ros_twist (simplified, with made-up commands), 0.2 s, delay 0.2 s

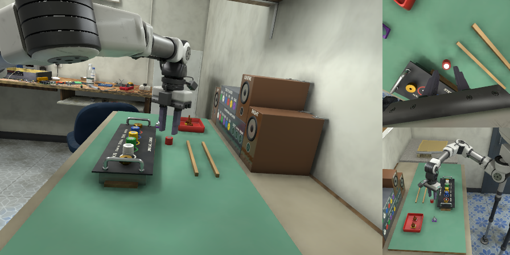R 722 50 66, -1 -1 -100, 70 -71 0, 35. Base. Camera 579 -616 272, 29 92 -27, 95 -27 12

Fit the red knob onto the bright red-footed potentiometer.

twist: {linear: {x: 0.003, y: 0.000, z: -0.002}, angular: {x: 0.00, y: 0.00, z: 0.00}}
gripper: {position: 0.035}
cmd_vel: {linear: {x: 0.000, y: 0.000}, angular: {z: 0.00}}
